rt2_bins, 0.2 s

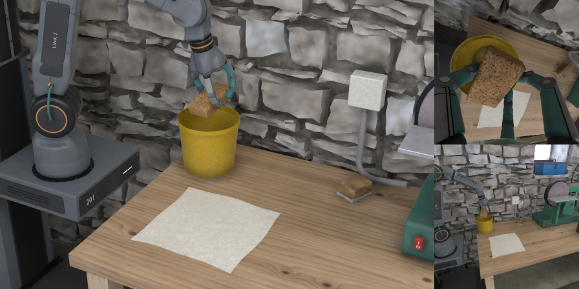R 422 212 209, 18 22 -96, 96 -26 12, 54, tips 0 -57 146, 19 15 146, -19 15 146. Camera 1180 -1267 969, -40 78 -48, 89 46 0

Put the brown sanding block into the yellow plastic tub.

0 126 129 105 128 128 128 184 128 128 128 128 128 128 128 128 128
